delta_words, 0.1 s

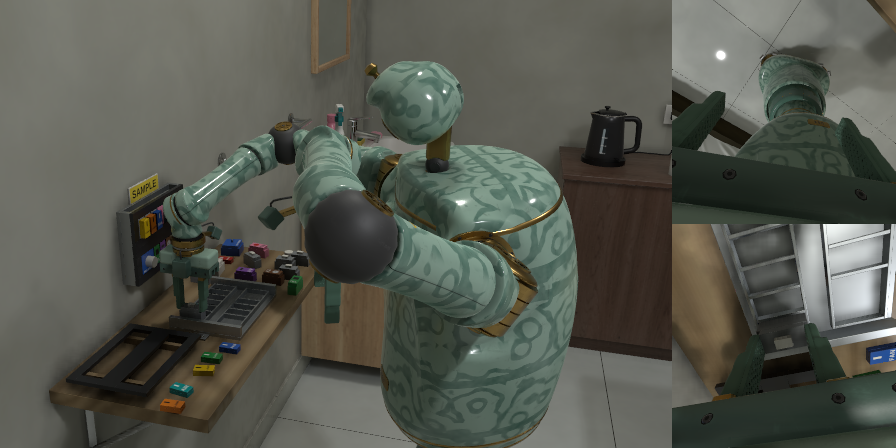R -290 665 1310, 0 100 -1, 96 0 -26, 41. L -7 455 929, 0 100 0, -15 0 99, 110. Base. Camera 1567, 1 35 94, 100 -2 0

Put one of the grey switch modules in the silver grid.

R right 1 down 10 tipaway 0 close 11 L right 0 B500500500
